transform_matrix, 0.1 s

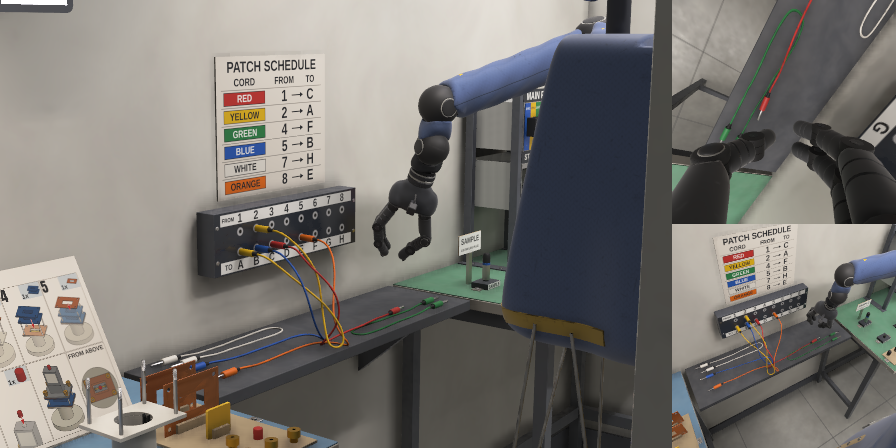R 714 -349 980, 39 -5 -92, 82 47 32, 21, tips 0 -22 177, 15 21 178, -15 21 178. Base. Camera -635 1636 1481, 60 -78 -18, -79 -61 0
matrix: -0.419 0.819 0.393 0.714 0.880 0.473 -0.049 -0.349 -0.226 0.325 -0.918 0.980; gripper: 0.021; thumb: 0.000 -0.022 0.177; index: 0.015 0.021 0.178; middle: -0.015 0.021 0.178
base: 0.000 0.000 0.000

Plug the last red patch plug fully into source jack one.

matrix: -0.304 0.896 0.323 0.707 0.941 0.335 -0.044 -0.370 -0.147 0.290 -0.946 0.960; thumb: 0.000 -0.023 0.177; index: 0.015 0.022 0.178
